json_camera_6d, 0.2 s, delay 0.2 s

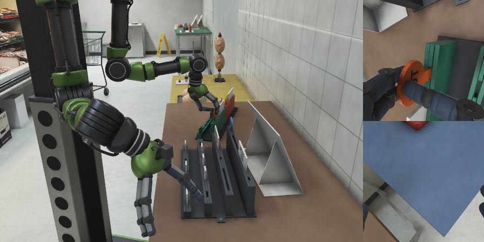R -15 184 649, 44 90 -8, -69 28 -67, 126, tips 0 -75 146, 12 74 147, -12 74 147. L 138 -41 1455, 55 82 14, -77 43 47, 0, tips 0 -11 133, 12 -24 150, -12 -24 150. Base. Camera 622, -2 -93 -37
{"right": {"position": [-0.015, 0.184, 0.649], "rotation": [0.575, -0.346, -0.742, -0.693, 0.277, -0.666], "gripper": 0.126, "thumb": [0.000, -0.075, 0.146], "index": [0.012, 0.074, 0.147], "middle": [-0.012, 0.074, 0.147]}, "left": {"position": [0.138, -0.041, 1.455], "rotation": [-0.328, 0.371, -0.869, -0.766, 0.434, 0.474], "gripper": 0.000, "thumb": [0.000, -0.011, 0.133], "index": [0.012, -0.024, 0.150], "middle": [-0.012, -0.024, 0.150]}, "base": [0.000, 0.000, 0.000]}

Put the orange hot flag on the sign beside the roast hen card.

{"right": {"position": [-0.014, 0.184, 0.650], "rotation": [0.575, -0.346, -0.741, -0.693, 0.276, -0.666], "gripper": 0.126, "thumb": [0.000, -0.075, 0.146], "index": [0.012, 0.074, 0.147], "middle": [-0.012, 0.074, 0.147]}, "left": {"position": [0.138, -0.036, 1.457], "rotation": [-0.327, 0.371, -0.869, -0.766, 0.434, 0.474], "gripper": 0.000, "thumb": [0.000, -0.014, 0.132], "index": [0.012, -0.024, 0.149], "middle": [-0.012, -0.024, 0.149]}, "base": [0.000, 0.000, 0.000]}
